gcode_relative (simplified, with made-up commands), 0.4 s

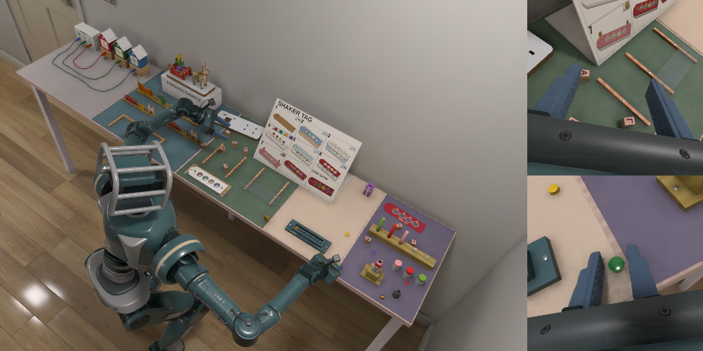R 552 -519 16, 81 -2 -58, -4 -100 -1, 26. L 537 173 186, 61 -54 -58, -66 -75 0, 70. Base. Camera -270 -874 1518, 45 44 -77, 76 -64 8

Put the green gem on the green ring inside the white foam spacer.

T1 G91 G1 X0.0 Y0.0 Z0.0 A0.0 B0.0 C0.0 S19.8
